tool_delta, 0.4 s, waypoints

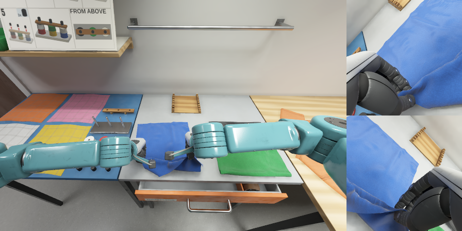R 61 445 240, 0 99 -14, 1 14 99, 0, tips 15 43 122, 20 55 124, 4 55 124. L -124 497 251, -1 99 -10, -1 -10 -99, 0, tips 16 -42 122, 20 -56 124, 4 -55 124. Base. Head 0 45. Camera 1292, 0 71 71, 100 0 0

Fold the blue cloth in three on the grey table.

R500500503500500500500t502508496i500492497m500499500 L500500500500500500501t501491497i500508497m500502499 B500500500 E500500
